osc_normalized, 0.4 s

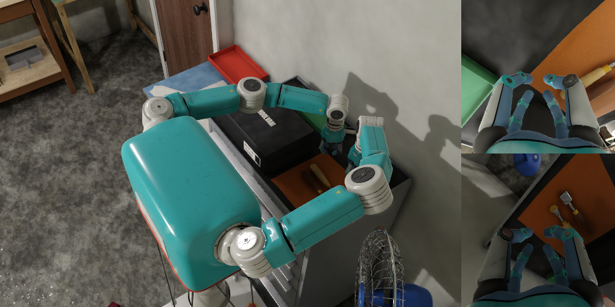R 540 -125 1095, 0 -1 -100, 0 100 -1, 28, tips 0 -21 123, 21 0 123, 0 21 123, -21 0 123. L 582 49 1015, 2 -1 -100, -1 -100 1, 28, tips 0 21 123, 20 0 123, 0 -20 123, -20 0 123. Base. Camera -229 -694 2277, 30 56 -77, 86 -51 -4

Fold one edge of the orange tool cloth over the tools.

[0.209, -0.035, -0.443, 0.000, 0.000, 0.000, 0.55, 0.000, 0.000, 0.000, 0.000, 0.000, 0.000, 0.000, 0.000, 0.000, 0.000, 0.000, 0.000, 0.000, 0.000, 0.000, 0.000, 0.000, 0.000, 0.56, 0.000, 0.000, 0.000, 0.000, 0.000, 0.000, 0.000, 0.000, 0.000, 0.000, 0.000, 0.000, 0.000, 0.000, 0.000]
